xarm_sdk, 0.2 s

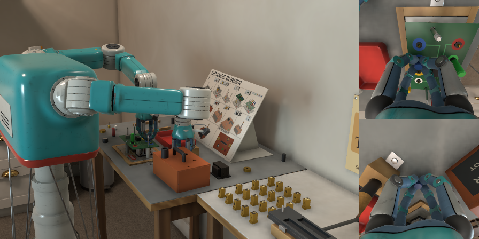R 448 -164 19, 1 0 -100, -100 9 -1, 8, tips 0 -11 123, 9 0 122, 0 10 122, -12 0 123. L 370 -33 68, 2 0 -100, -77 -64 -2, 7, tips 0 9 121, 11 0 122, 0 -11 122, -10 0 122. Base. Camera -359 -1467 638, 50 82 -30, 86 -52 0
right.set_servo_cartesian([447.7, -164.2, 18.5, -179.7, 0.1, -95.0])
right.set_gripper_position(53)
right.move_thumb(0.0, -11.3, 122.7)
right.move_index(9.2, 0.0, 122.3)
right.move_middle(0.0, 9.9, 122.5)
right.move_ring(-12.4, 0.0, 122.8)
left.set_servo_cartesian([370.5, -32.7, 68.2, -179.0, -0.5, -50.4])
left.set_gripper_position(49)
left.move_thumb(0.0, 9.4, 121.4)
left.move_index(10.9, 0.0, 121.9)
left.move_middle(0.0, -11.2, 121.9)
left.move_ring(-9.8, 0.0, 121.8)
base.move(0.0, 0.0, 0.0)

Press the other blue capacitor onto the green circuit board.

right.set_servo_cartesian([449.0, -164.6, 17.9, -179.7, 0.1, -94.9])
right.set_gripper_position(0)
right.move_thumb(0.0, 14.6, 103.5)
right.move_index(-23.7, 0.0, 93.3)
right.move_middle(0.0, -24.3, 92.1)
right.move_ring(22.8, 0.0, 92.6)
left.set_servo_cartesian([370.1, -31.9, 70.3, -179.1, 0.0, -50.5])
left.set_gripper_position(0)
left.move_thumb(0.0, 10.0, 122.0)
left.move_ring(-9.8, 0.0, 121.9)
